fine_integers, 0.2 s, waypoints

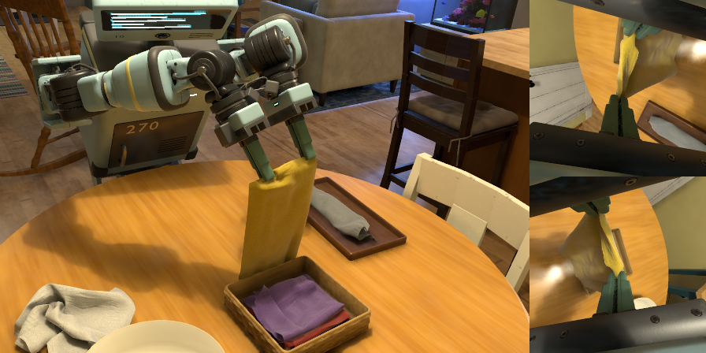R 742 -27 283, 53 26 -80, 84 -3 55, 2. L 732 69 301, 54 15 -83, -84 3 -54, 2. Base. Camera 1450 -469 717, -75 47 -47, 51 86 5
74190,-2683,28310,19233,20252,8639,244,73192,6943,30070,-18491,18219,-3955,250,0,0,0

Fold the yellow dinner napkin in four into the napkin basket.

75700,-2576,27926,18982,19742,9118,304,74714,7057,29612,-18066,17975,-4422,0,0,-14,-1
